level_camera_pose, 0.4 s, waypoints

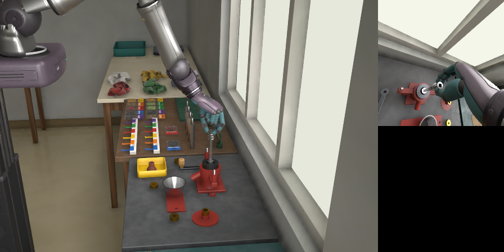R 76 530 1252, -1 100 -2, 96 0 -28, 11, tips 15 33 124, 23 59 125, 6 60 125, -10 43 56, -22 42 51. Base. Camera 751, 0 38 92, 100 0 0
R519633563499600498596500472011t500500500i500500500m500500500r500500500l500500500 B500500500

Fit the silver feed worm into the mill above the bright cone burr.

R519643563499600498596500472000t501509497i499494498m500496498l501499500
